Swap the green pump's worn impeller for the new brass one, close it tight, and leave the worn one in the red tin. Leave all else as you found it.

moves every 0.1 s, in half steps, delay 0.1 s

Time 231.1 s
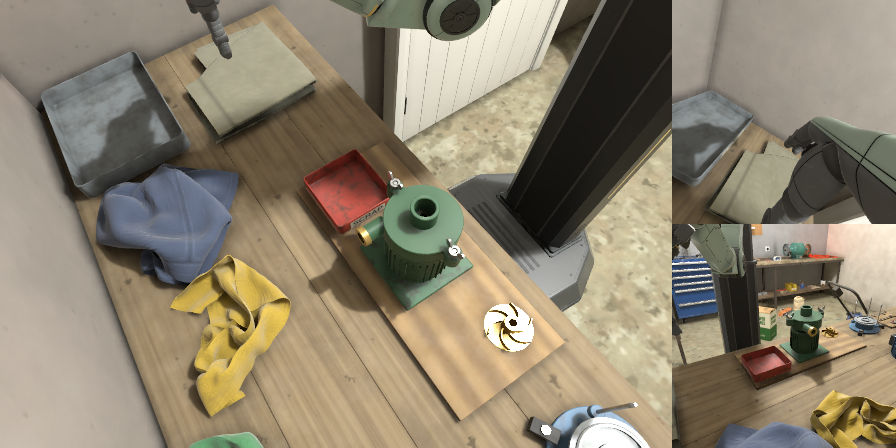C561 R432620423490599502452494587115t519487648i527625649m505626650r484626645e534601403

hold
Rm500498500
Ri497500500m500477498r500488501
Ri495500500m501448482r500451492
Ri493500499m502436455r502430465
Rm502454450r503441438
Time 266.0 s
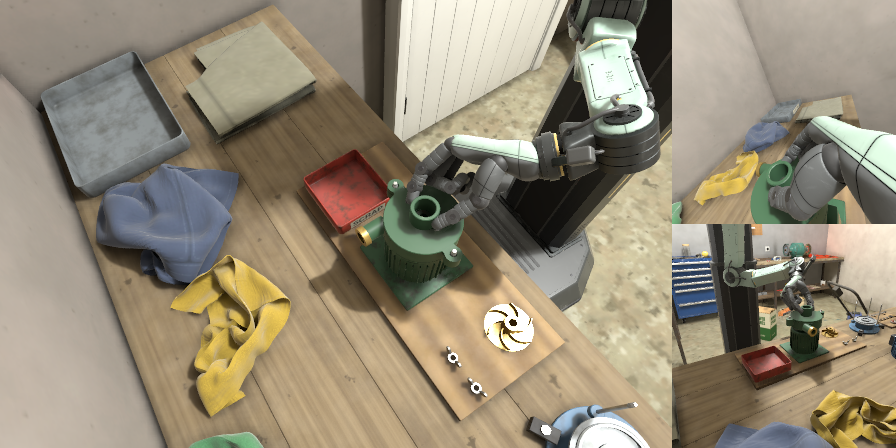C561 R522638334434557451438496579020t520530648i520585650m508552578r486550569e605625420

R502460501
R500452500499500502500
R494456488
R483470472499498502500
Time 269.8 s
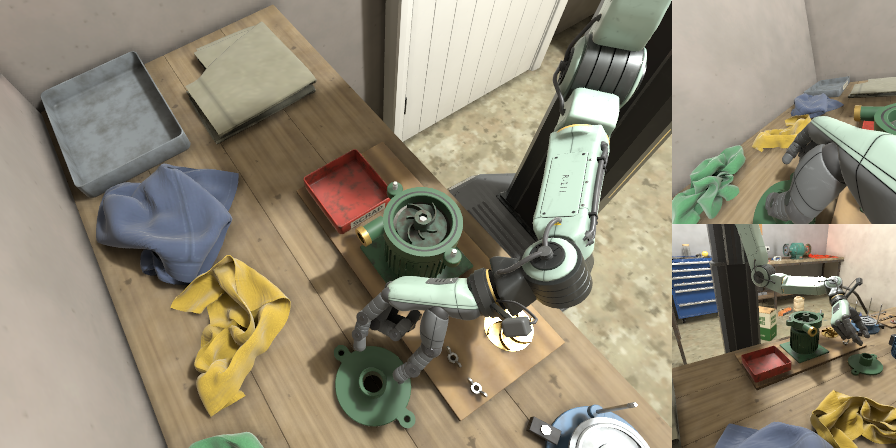C561 R503655285451564441421497562031t520521648i519591650m508552584r486550573e590621380

R527430570512502491500r500498505
R531442581512504491500
R534458591512504491500
R535472594512504491500
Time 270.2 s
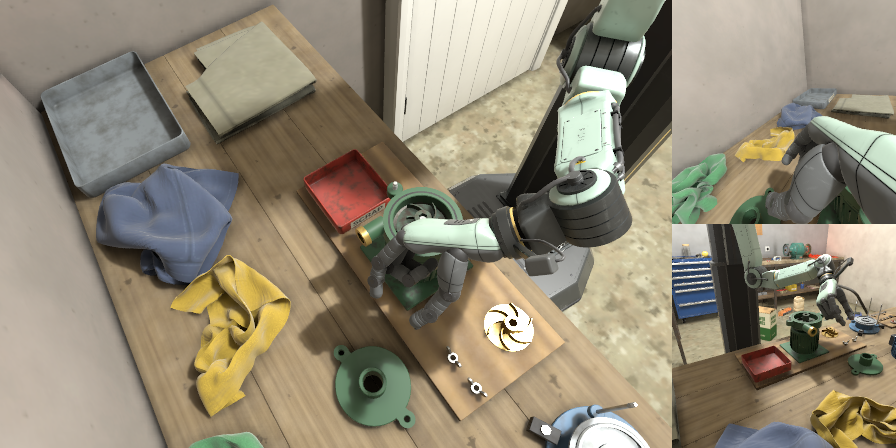C561 R510641301455572448422497563030t520522648i519589650m508552589r486548579e594624390

R535480596512504491500
R537482598513504492500
R534484591513504492500
R528484579510504493500
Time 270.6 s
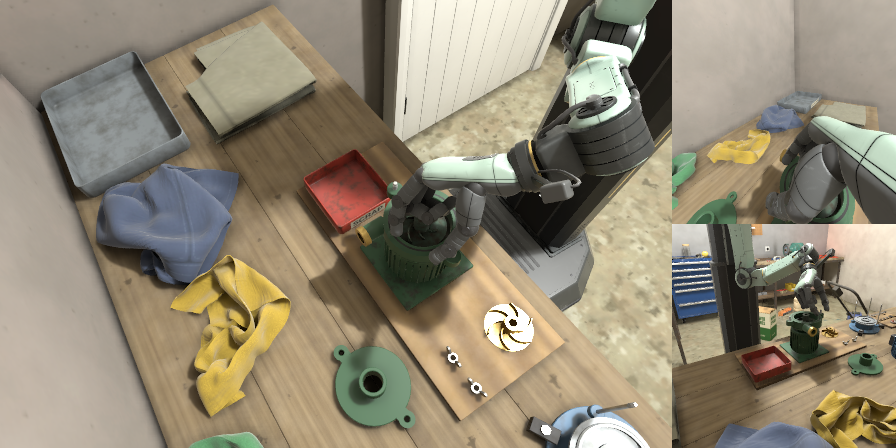C561 R518636323459579455424497564030t520522648i519589650m508552589r486548579e600626403

R521486558508502493500m499500501
R516490539505502496500
R507496520504502498500
hold
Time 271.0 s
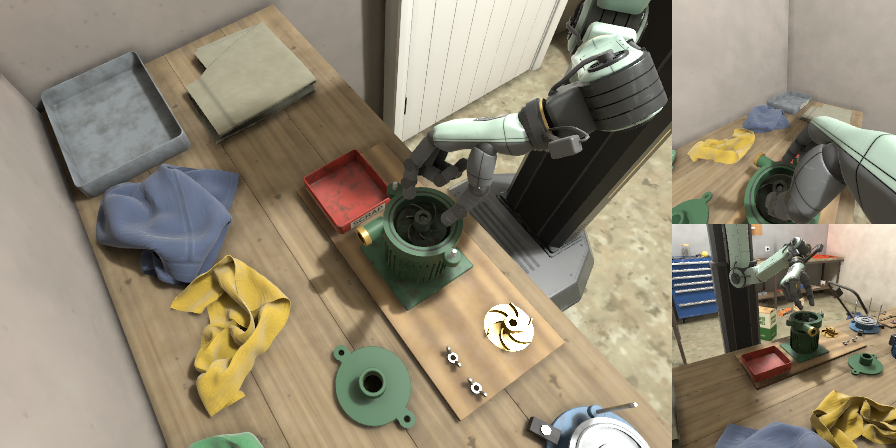C561 R523633334461583459424497565030t520522648i520590650m508552590r486548579e603626411

R499500502
hold
hold
R500508500t500503500i500497500
R498520499t500504500i500496500
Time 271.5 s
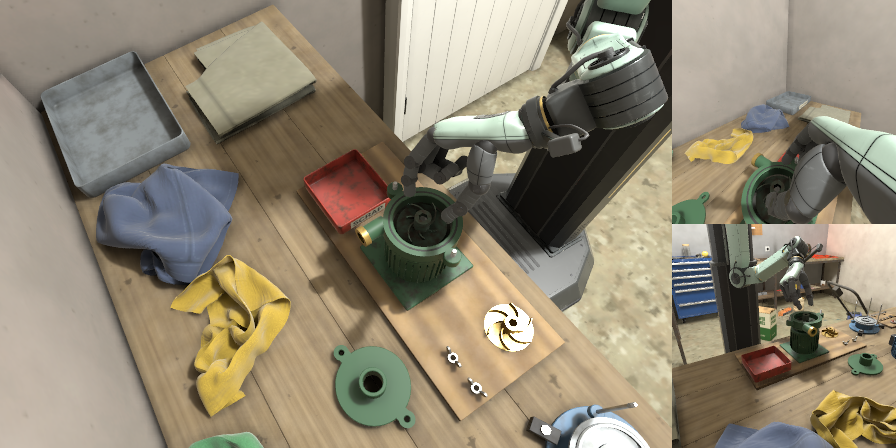C561 R523633335462583460424496565030t520522648i520590650m508552590r486548579e603626411

R498530496t500504500
R496536495499502502500t500503500i500496500
R498534496t500503500i500496500
R497524498t500503500
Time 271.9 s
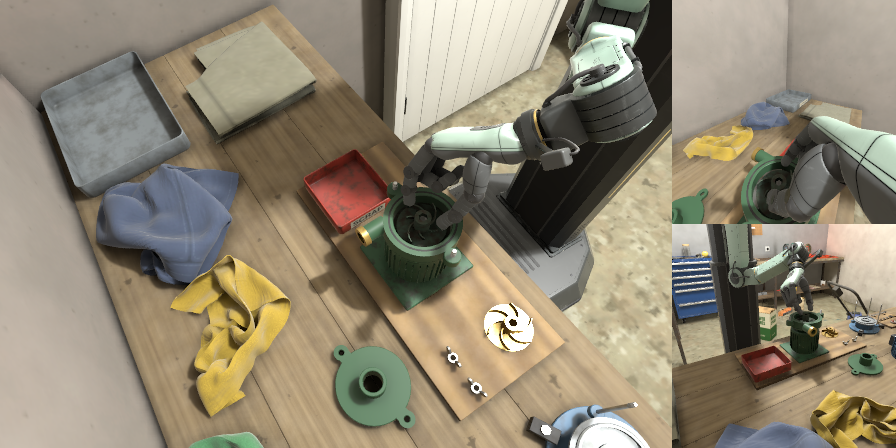C561 R522639334461583460425496566024t520526648i520586650m508552590r486548579e604626413

R498512499t499503500i500496500
Rt499503500i500496500
Rt499503500i500496500
R500500500t500503500i500496500
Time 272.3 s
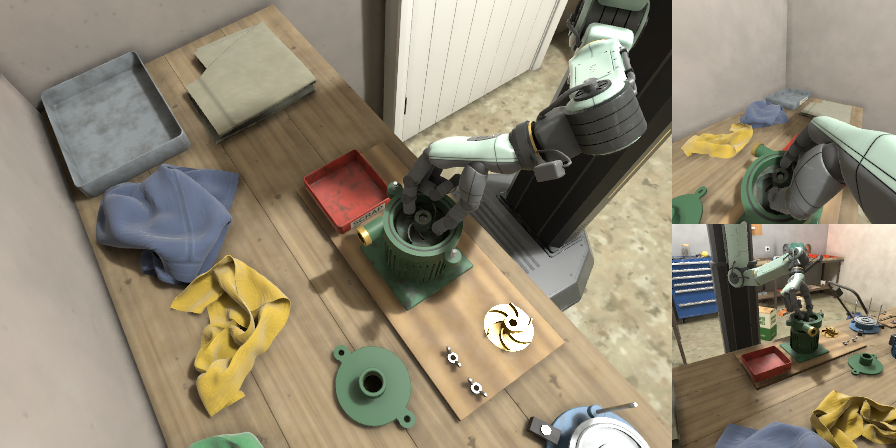C561 R522643334461583460425496566018t519529648i520582650m508552590r486548579e604626413

Rt500504500i500496500
Ri500496500
Rt500504500i500496500
Rt500504500i500495500
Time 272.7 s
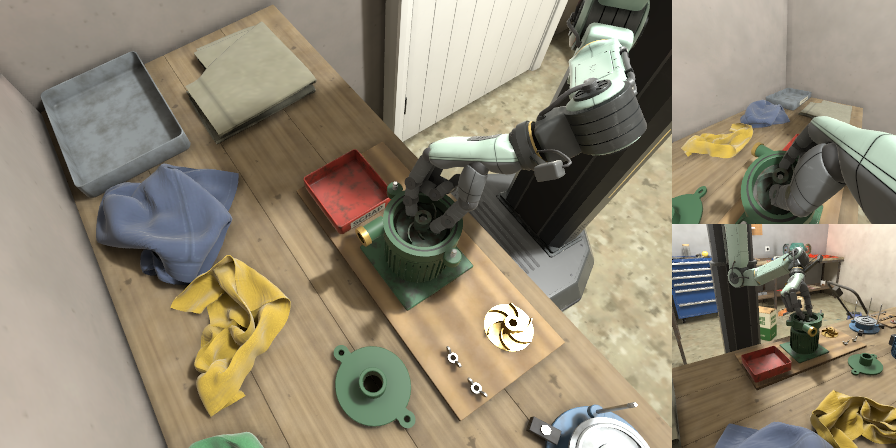C561 R522643334461583460425496566012t519533648i520578650m508552590r486548579e604626413

Rt500501500i500501500
Rt501507498i502491497m500500499r500500499
Rt502519494i504480493m500500496r500500497
Rt503530489i505470488r500500496
Rm501500496
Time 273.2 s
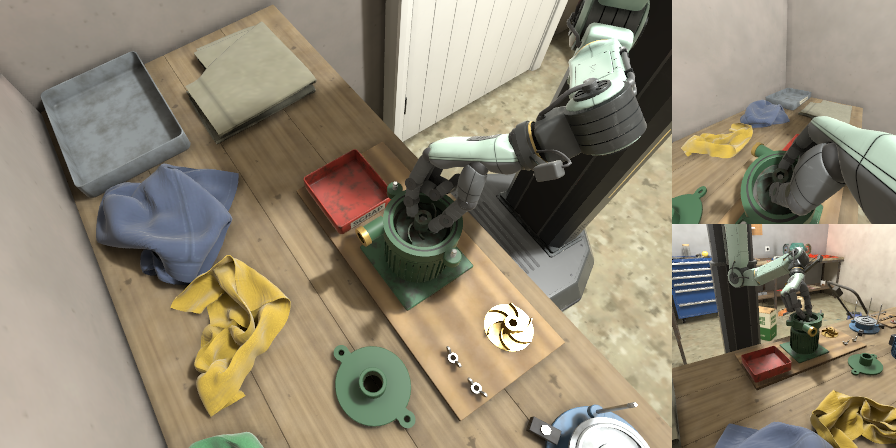C561 R522643334461583460425496566008t521536648i522575650m508552588r486548578e604626413

Rt502528490i505471489m501500496r500500497
Rm500500496r500500497
Ri505471488m500500496r500501497
Rm500500496r500501497
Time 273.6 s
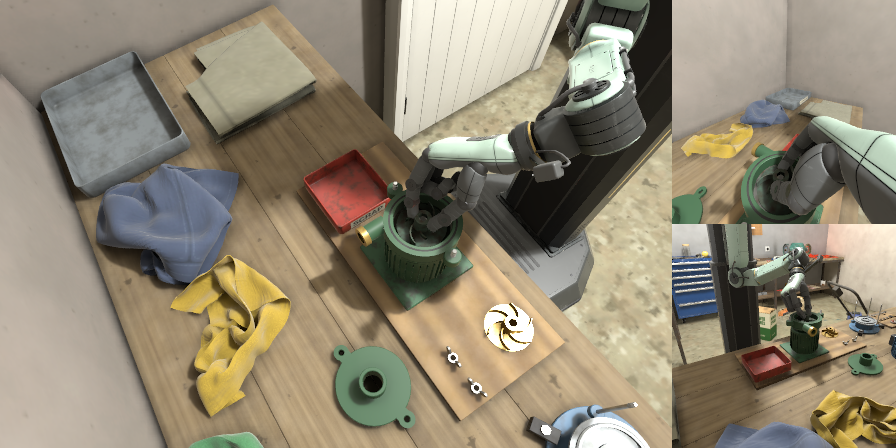C561 R522643334461583460425496566006t520538648i522574650m508552583r486548574e604626413

Rm500500496r500501497
Rt503529489i495475488m500500496r500501497
R499500502500500500500i495483492m500501497r500501497
hold
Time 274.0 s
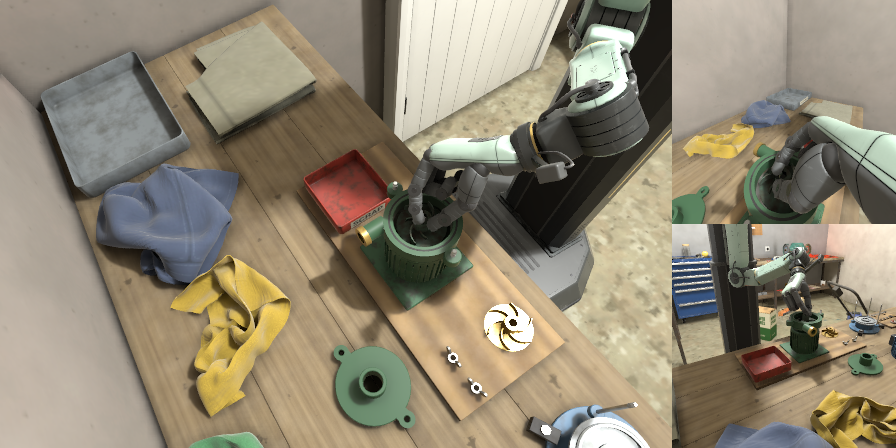C561 R522642332460582459425496566000t518542647i530562647m508552578r486550570e604626413

Rt503522491i501479490m500501499r500502498
Rt502517493
hold
hold
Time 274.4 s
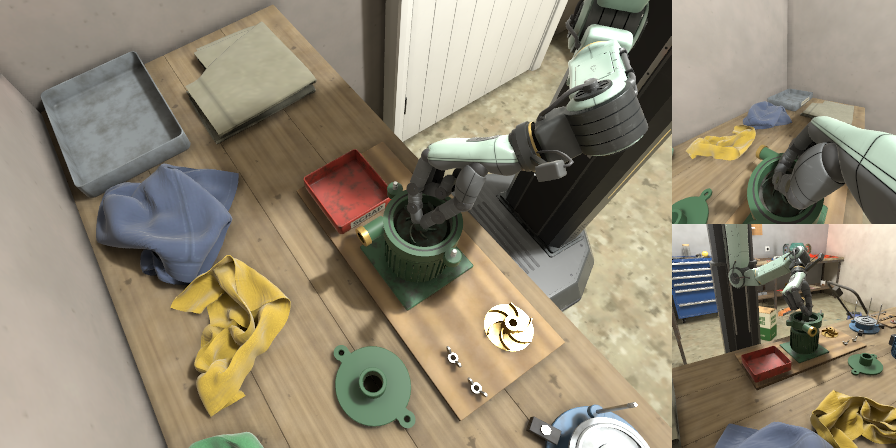C561 R521641332460582458425497566000t523550645i525563647m508553576r486551568e604626412

Rt498517492i499481490
Rt498516492i499482490
Rt498512494i499484492m500500501r500499501
Rt496499498i497496497m500499506r500498505
Rt494484503i493515503m500501509r500500508
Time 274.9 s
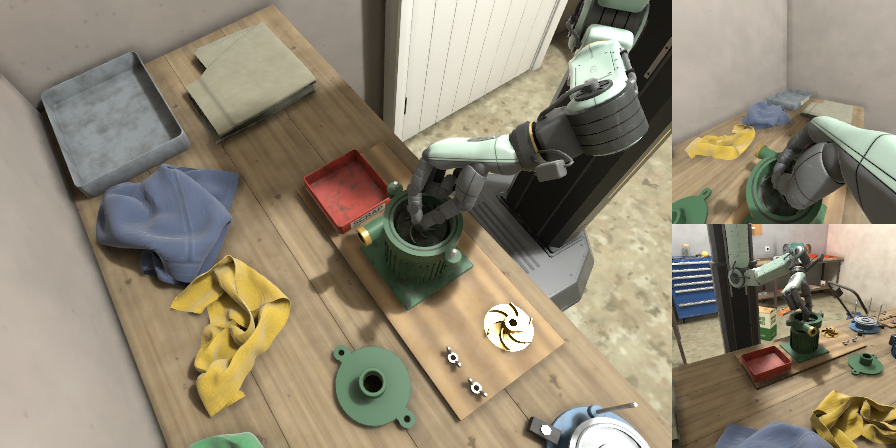C561 R521642332460582459425497566000t525550645i528562647m508554576r486552567e604626412

Rt494479504i493522504m500499511r500498510
Rt495478504i494522504m500499508r500498508
Rt498489502i495520503
Rt499498500i495516502
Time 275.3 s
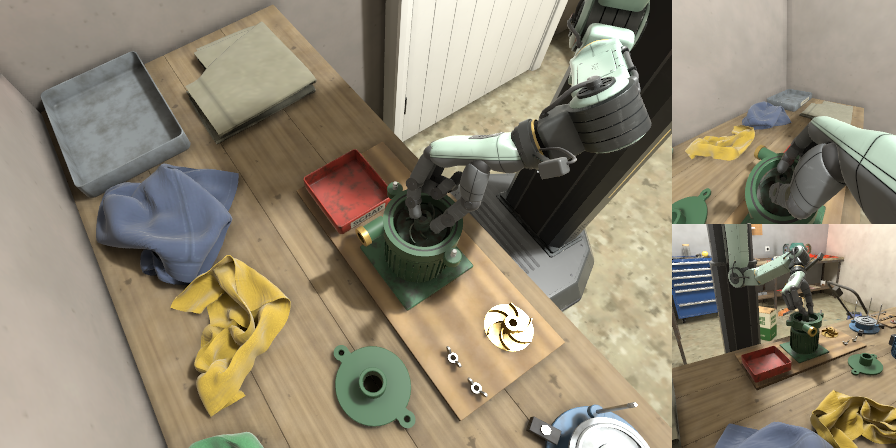C561 R522641333460582459425496566013t520531648i523574649m508552588r486549578e604626413

Rt500502500i499501500
Rt501503500i501496500
hold
Rt500502500i500497499
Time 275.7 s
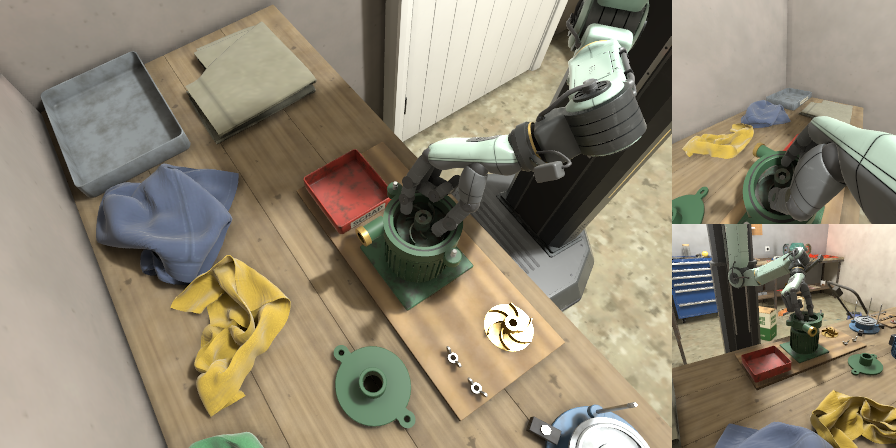C561 R522643333460582460425496566021t519529648i519586651m508552589r486548580e604626413

Rt500501500
Ri500499500
hold
Rt500501500
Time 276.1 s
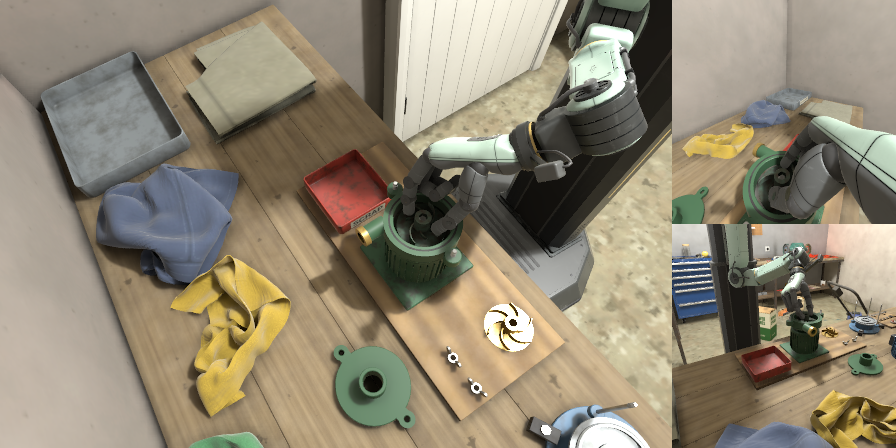C561 R522643333460582460425496566018t519530648i520583650m508552589r486548580e604626413

R502500501t500502500i500497500
R502502504t500504500i501494500
R501504506503500500500i501494500
Rt500503500i501494500
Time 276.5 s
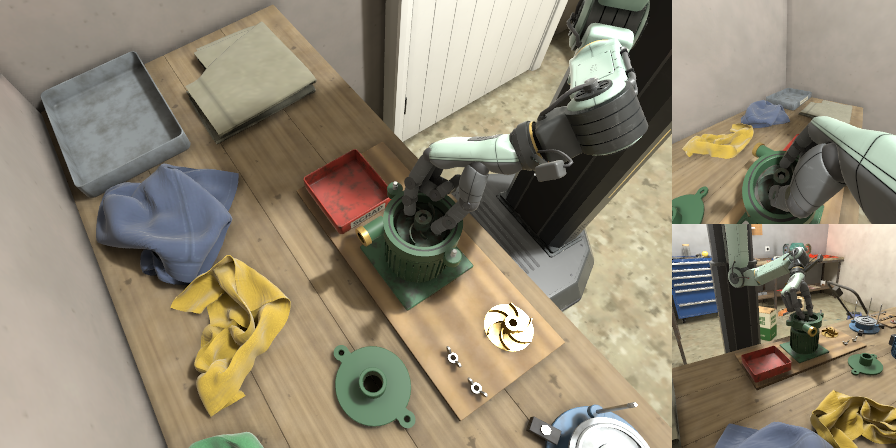C561 R522643333460582460425496566015t519532648i520581651m508552589r486548580e604626413

R499502502500500500500t500503500i500494500
R500500500t500503500i500494500
Rt500499500i500498499
Rt501508498i502489496m500500499r500500498
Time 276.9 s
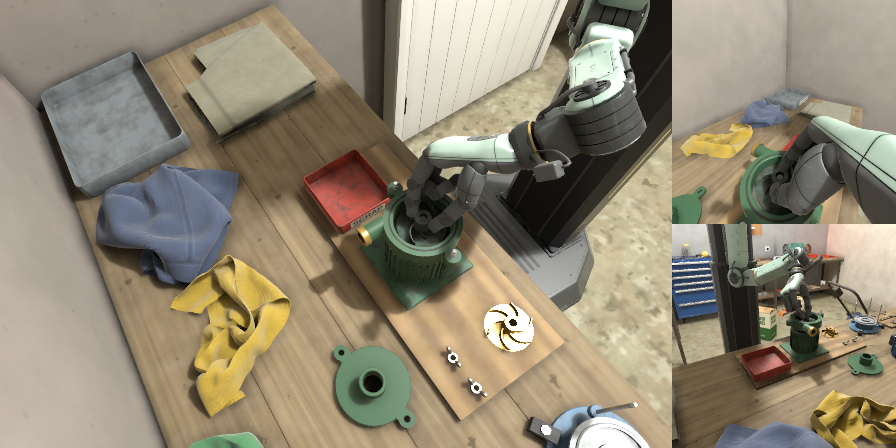C561 R522643334460583460425496566009t520535649i521575651m508552589r486548580e604626414

Rt502517495i504480493m500500496r500500496
Rt502524492i505473490
Rm500500496r500500496
Rt501524492m500500496r500500497
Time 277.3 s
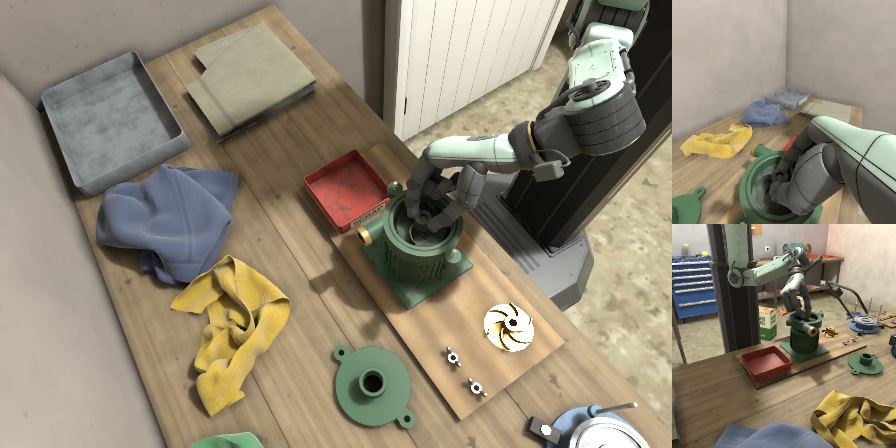C561 R522643334460583460425496566007t521536648i523573650m508552586r486548576e604626414

Rm500500496r500500497
Rm500500496r500501497
Rm500500496r500501497
R500492497
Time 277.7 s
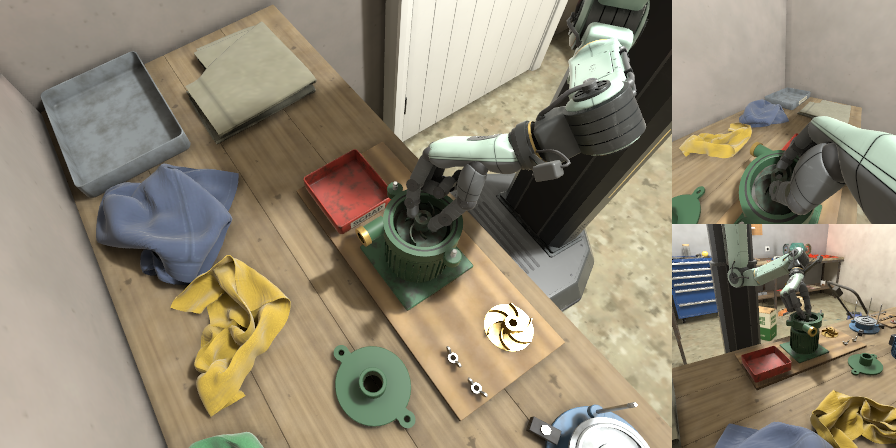C561 R522643334461583460425496567007t521537648i524573651m508552581r486549573e604626413

R500484497m500500497r500501497
R501468498
R501448498m500501498r500501498
R499448504
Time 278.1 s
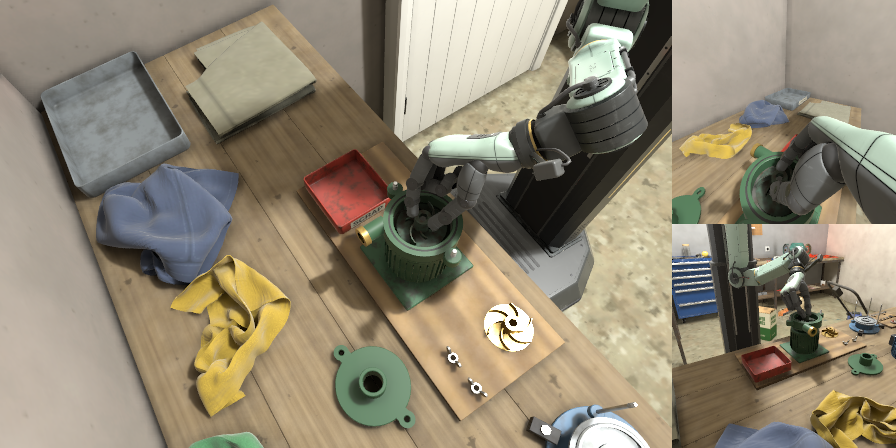C561 R522642334461583461425496566007t520537648i524573651m508552578r486550569e604626413

R491460508t502514495i501486494m500502499r500501499
R478470516t500491503i496511504m500500502r500500502
R480484513t499494503i495508504m499499513r500498512
R492496507t499499503i495505503
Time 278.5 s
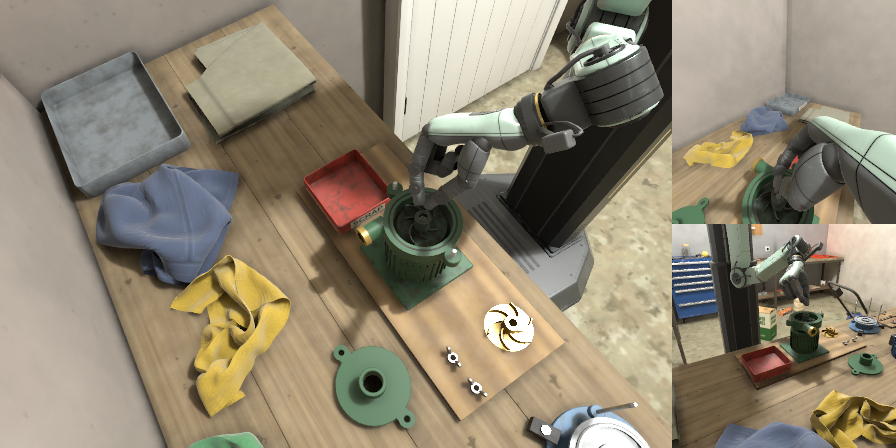C561 R520631336461583460425496566000t520546646i528560647m508554577r486551568e603626410

Ri498497501
R500500500500500500500t500502500i500497500
R501502498t500496499i499507499
R504506498t500492500i499511499
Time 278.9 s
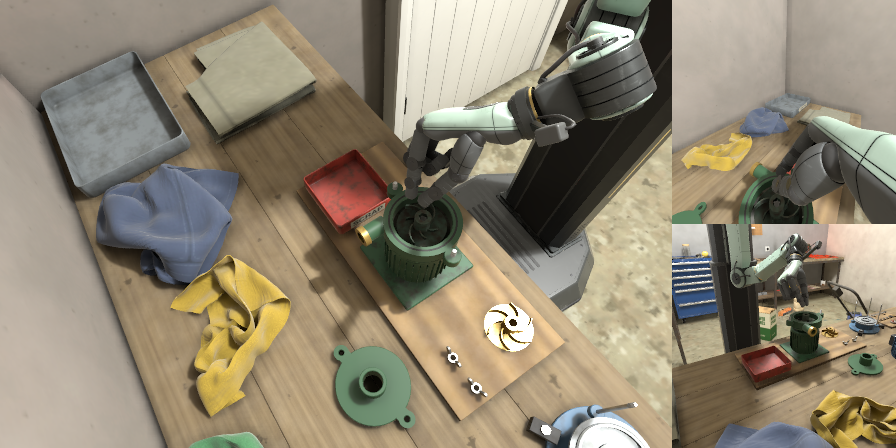C561 R519631337461583460425496566000t519544649i522565651m507552589r486549580e603626410

R507510498t500489500i498515499
R508514496t500489501i498513500
R509514494t500489500i498512500
R509514494t500491500i499510500
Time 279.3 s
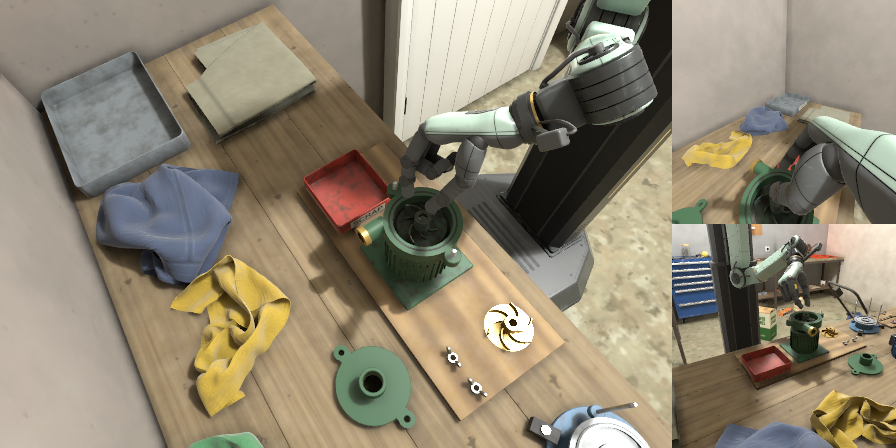C561 R520633336461583460425496566013t519534649i520578650m507553589r486549580e603626411

R509514494
R508514496t500497500
R507512498
R505508496
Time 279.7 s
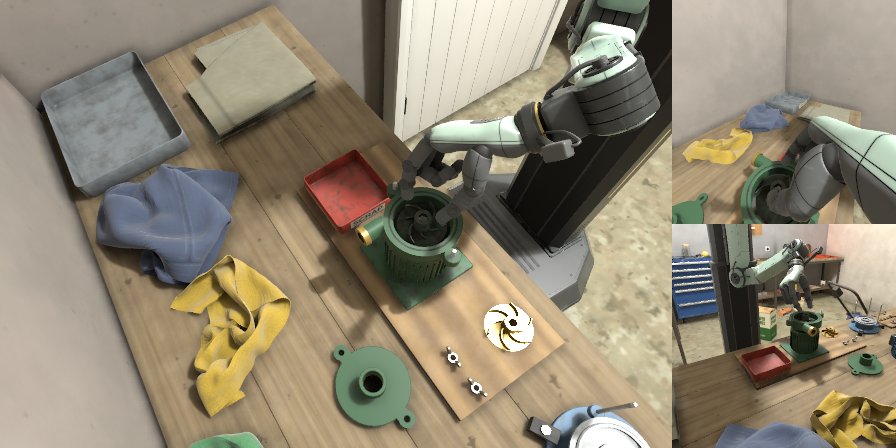C561 R522636335461583460425496566026t519525649i520588650m507553589r486549580e604626412

R502504497
R501502498
hold
hold
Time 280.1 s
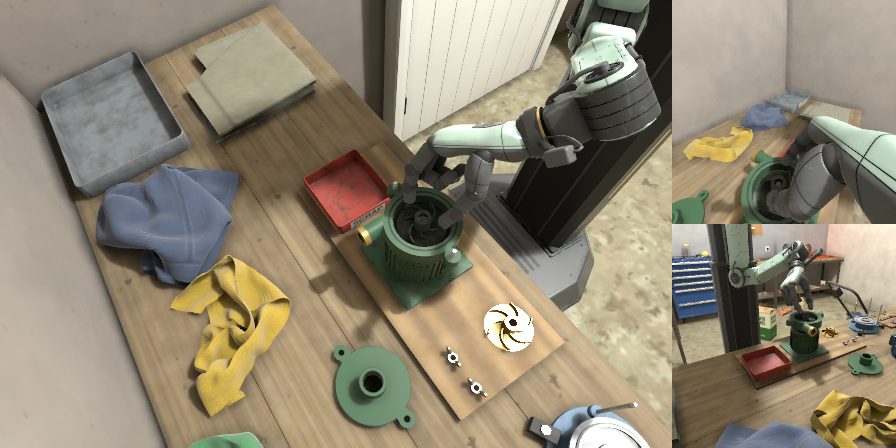C561 R523637334461583460425496566027t519525649i520588650m507553589r486549580e604626412

R498512499t500502500i500499500
R497526498t500505500i500496500
R496528499t500506500i500495500
R497524500t500505500i500495500
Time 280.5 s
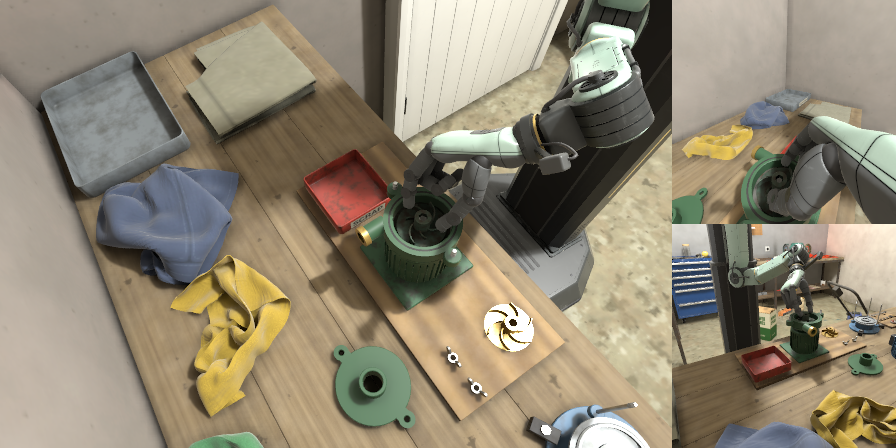C561 R522641334461583460425496566022t519528649i520586650m508552589r486549580e604626413

R500514500t500504500i500494500
Rt500504500i500494500
Rt500504500i500494500
Rt500505500i501494500
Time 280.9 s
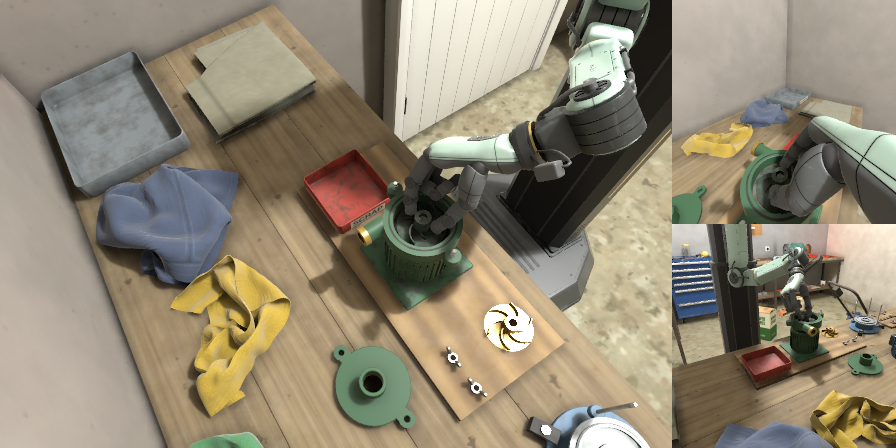C561 R522643334461583460425496566014t520533649i520580650m508552589r486549580e604626414

Rt500504500i501494500
Rt500504500i501497500
Rt500505498i501494498
Rt501516495i502483494m500500498r500500497
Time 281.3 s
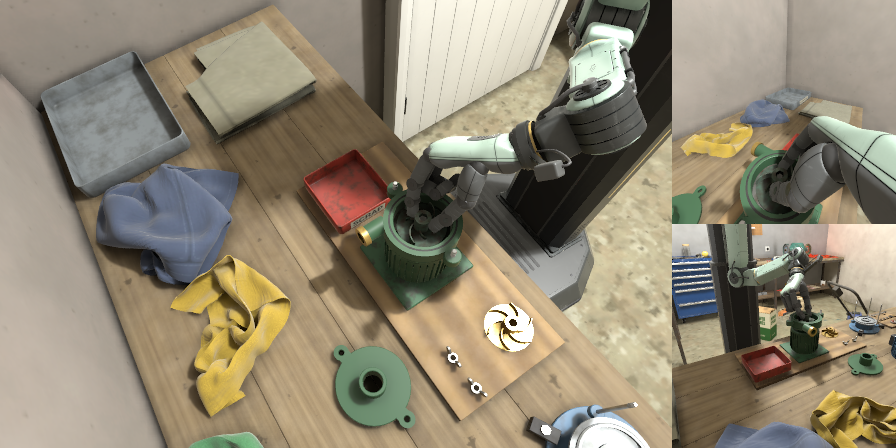C561 R522643334461583460425496566009t520536649i521576651m507552589r486549580e604626414

Rt502527490i504472489m501500496r500500496
Rt503531488i506469487
Rm500500496r500500497
R502500501500498500500m500500496r500500497
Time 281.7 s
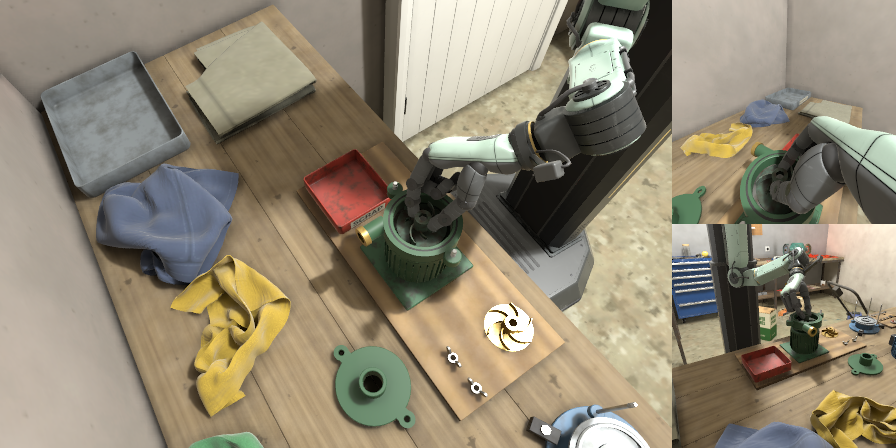C561 R522643334461583460425496566006t520538648i521574650m508553585r486549576e604626414

Rm500500496r500500497
Rm500500496r500501497
R500498500m500500496r500501497
R500496500
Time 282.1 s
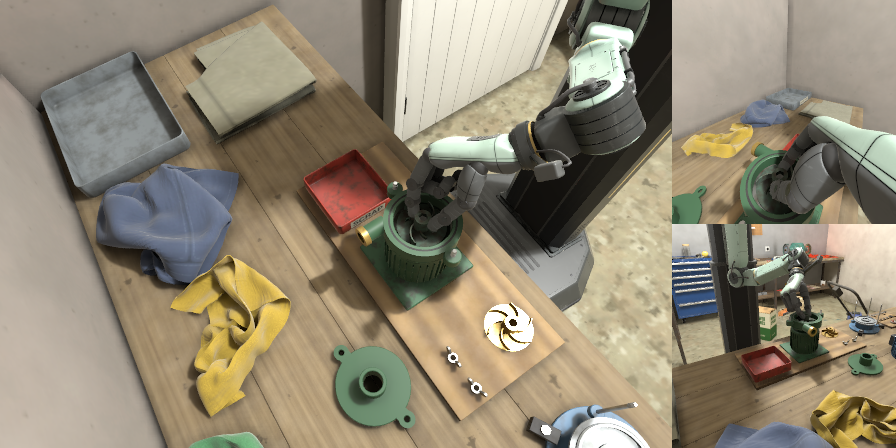C561 R522643334461583460425496566006t520538648i521574650m508553580r486549572e605626414

R500492500m500500497r500501497
R500486500
R502482501m500501498r500501497
R502478501
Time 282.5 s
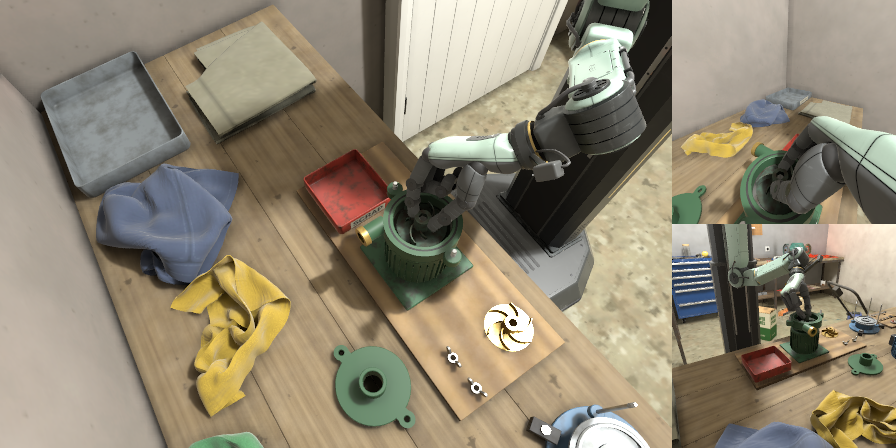C561 R522643334461583460425496566006t520538648i521574650m508553577r486551569e604626413

R502476501
R503482502
R502490501
R502490501t502522491i503484493r500501500
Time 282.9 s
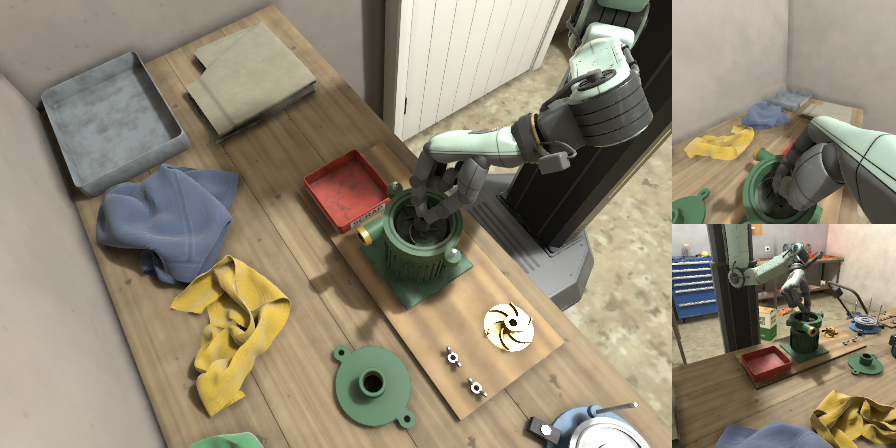C561 R522639334461583460425496566000t521548646i523560645m508554576r486551567e604626412

R502492501
Rt499494503i498511504m499499514r500497512
Rt499497503i498507504
Rt499499502i498505503
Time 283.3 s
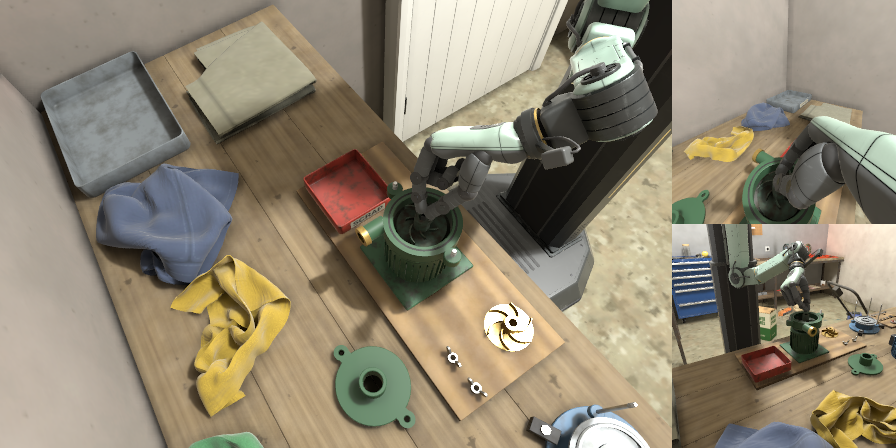C561 R522638334461583460424496565000t520547647i523565648m508552584r486549574e604626412

R500500500t500503501i500499501r500500503
Rt500497500i500502500
Rt500492500i499506500
Rt500488500i499510500
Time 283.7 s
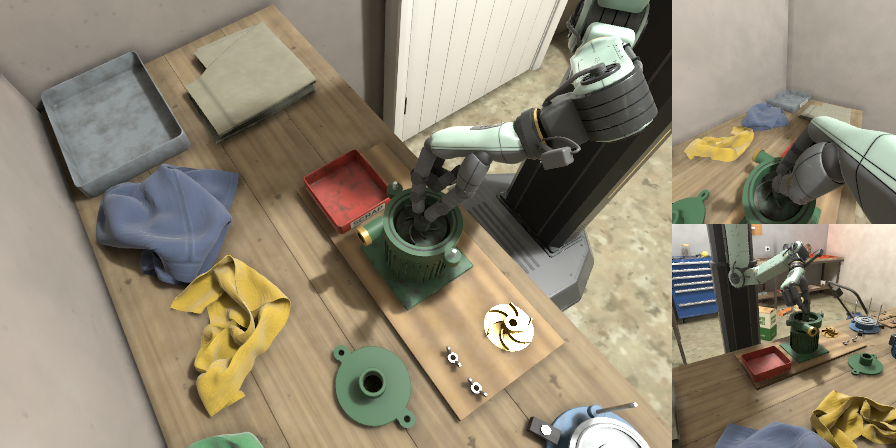C561 R522638334461583460424496565000t520545649i522568650m507553590r486548579e604626412

Rt500488500i499511500
Rt500488500i499512500
R500502500
R500504500i499505500
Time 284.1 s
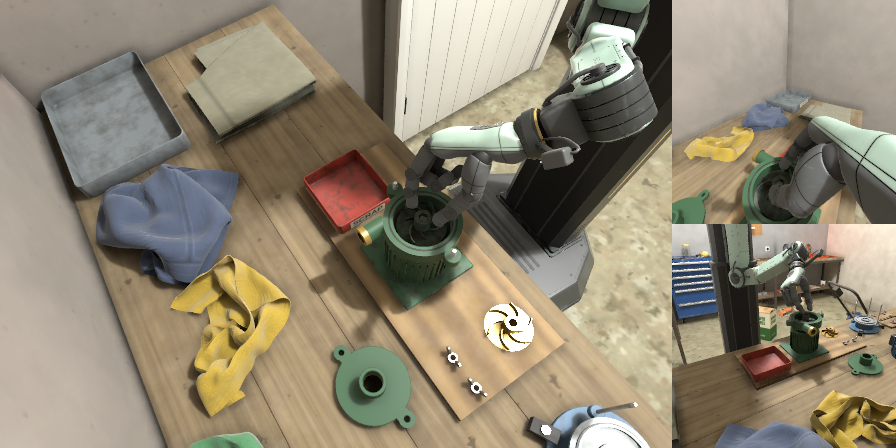C561 R522638334461583460424496565018t520530649i521582650m507553590r486548579e604626412

R500504500
R500504500
R500506500
R500506500
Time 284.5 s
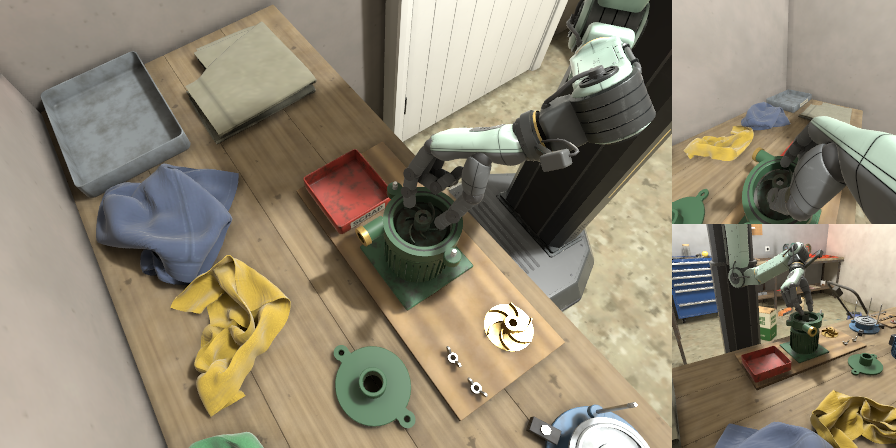C561 R522639334461583460424496565022t520528648i520584650m507553590r486548579e604626412

R500504500
hold
hold
hold
R500510500500502500500t500503500i500497500
